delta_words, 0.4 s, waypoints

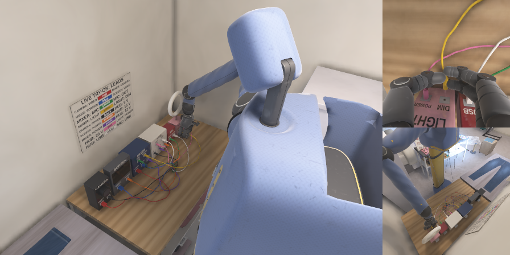R 18 1199 1460, -1 99 14, -54 11 -83, 0, tips 0 -13 159, 15 3 160, -15 12 161. Base. Camera 1234, 3 61 79, 100 -4 0

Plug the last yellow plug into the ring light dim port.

R right 0 tipaway 0t500511493i500491495m500489494 B500500500
